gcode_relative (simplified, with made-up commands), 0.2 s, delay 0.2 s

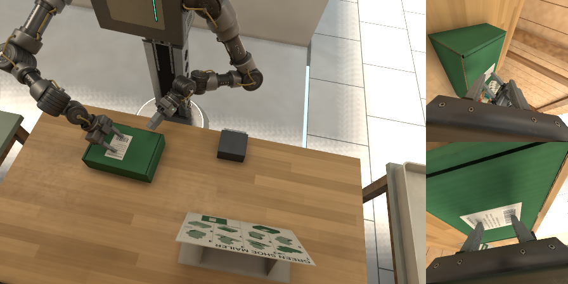R 512 -5 108, 0 53 -85, -100 2 0, 60. L 430 123 163, 82 -43 -37, 41 0 91, 50. Base. Camera 953 451 1144, -46 -6 -88, -23 97 5

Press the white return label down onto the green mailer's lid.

T1 G91 G1 X0.3 Y0.2 Z7.7 A0.0 B0.0 C0.1 S52.1
T2 G91 G1 X2.2 Y22.6 Z8.6 A0.0 B0.0 C0.0 S70.1
